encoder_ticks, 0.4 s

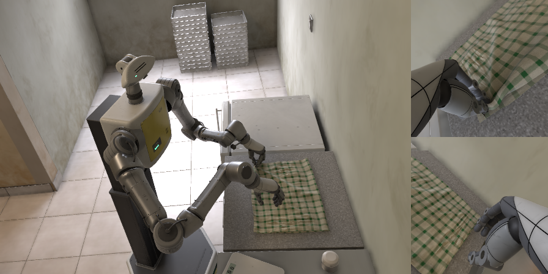R joints 52 47 -52 118 45 -75 46, 641 -113 201, 0 0 -100, 89 46 0, 38, tips 14 24 134, 25 78 135, 6 78 135, -11 78 131. L joints -1 25 -21 127 2 -85 36, 493 274 23, -2 0 -100, -100 -9 2, 0, tips 17 -44 135, 27 -54 136, 5 -52 136, -11 -51 131. Torso joints 836. Camera 874 -1116 1367, -33 71 -62, 93 34 -11
2636,2584,1457,3391,2560,1196,2576,38,14,24,134,25,78,135,6,78,135,-11,78,131,2034,2328,1804,3489,2075,1084,2452,0,17,-44,135,27,-54,136,5,-52,136,-11,-51,131,836

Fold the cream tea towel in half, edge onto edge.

2636,2585,1458,3394,2559,1195,2578,38,15,23,134,25,78,135,6,78,135,-11,78,131,2134,2332,1845,3458,2237,878,2447,0,22,-79,118,20,-35,127,6,-43,130,-11,-51,131,836
